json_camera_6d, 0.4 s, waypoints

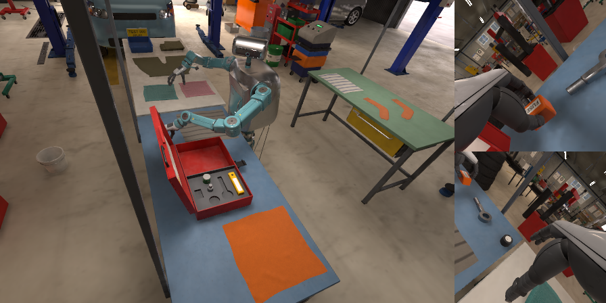R -374 -508 1672, -23 77 59, -77 22 -60, 96, tips 15 -12 123, 21 106 124, 4 106 125. L -391 -81 1414, -30 72 63, 93 7 36, 29, tips 15 -21 124, 21 -65 125, 3 -65 125. Base. Camera 1030, 9 -72 -68
{"right": {"position": [-0.374, -0.508, 1.672], "rotation": [0.594, 0.591, -0.545, -0.770, 0.224, -0.597], "gripper": 0.096, "thumb": [0.015, -0.012, 0.123], "index": [0.021, 0.106, 0.124], "middle": [0.004, 0.106, 0.125]}, "left": {"position": [-0.391, -0.081, 1.414], "rotation": [-0.211, -0.691, 0.691, 0.931, 0.075, 0.358], "gripper": 0.029, "thumb": [0.015, -0.021, 0.124], "index": [0.021, -0.065, 0.125], "middle": [0.003, -0.065, 0.125]}, "base": [0.000, 0.000, 0.000]}

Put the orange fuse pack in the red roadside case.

{"right": {"position": [-0.374, -0.508, 1.672], "rotation": [0.595, 0.592, -0.544, -0.770, 0.223, -0.598], "gripper": 0.096, "thumb": [0.015, -0.012, 0.123], "index": [0.021, 0.106, 0.124], "middle": [0.004, 0.106, 0.125]}, "left": {"position": [-0.334, -0.170, 1.403], "rotation": [-0.230, -0.687, 0.690, 0.928, 0.059, 0.368], "gripper": 0.014, "thumb": [0.017, -0.051, 0.115], "index": [0.020, -0.046, 0.118], "middle": [0.004, -0.056, 0.122]}, "base": [0.000, 0.000, 0.000]}
